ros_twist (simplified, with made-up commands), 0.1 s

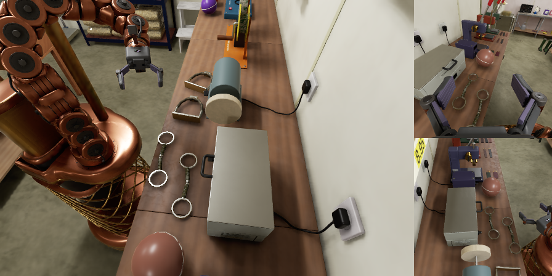R 337 83 311, 52 -82 -25, -82 -56 11, 96. Camera 690 -316 714, -21 57 -80, 94 35 0

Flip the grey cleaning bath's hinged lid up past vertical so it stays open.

twist: {linear: {x: 0.072, y: -0.042, z: -0.035}, angular: {x: 0.49, y: 0.05, z: -0.05}}
gripper: {position: 0.056}
